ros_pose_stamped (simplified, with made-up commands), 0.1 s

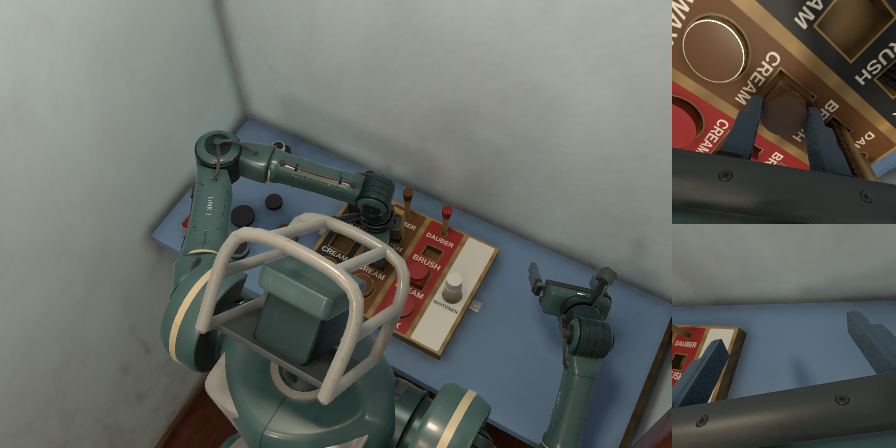R 501 -249 127, 74 40 -54, 35 -92 -19, 110. L 410 106 62, 1 0 -100, 90 44 1, 39. Base. Camera -233 -288 1369, 42 33 -84, 52 -85 -7
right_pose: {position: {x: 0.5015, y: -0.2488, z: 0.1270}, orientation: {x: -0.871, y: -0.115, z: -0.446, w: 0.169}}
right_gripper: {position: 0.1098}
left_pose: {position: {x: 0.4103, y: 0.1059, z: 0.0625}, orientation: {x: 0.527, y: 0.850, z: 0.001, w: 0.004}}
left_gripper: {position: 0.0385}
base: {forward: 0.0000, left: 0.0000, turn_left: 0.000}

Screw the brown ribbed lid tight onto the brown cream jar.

right_pose: {position: {x: 0.5016, y: -0.2489, z: 0.1270}, orientation: {x: -0.871, y: -0.115, z: -0.446, w: 0.169}}
left_pose: {position: {x: 0.4103, y: 0.1059, z: 0.0615}, orientation: {x: 0.705, y: 0.709, z: 0.000, w: 0.004}}
left_gripper: {position: 0.0274}
base: {forward: 0.0002, left: -0.0001, turn_left: 0.000}
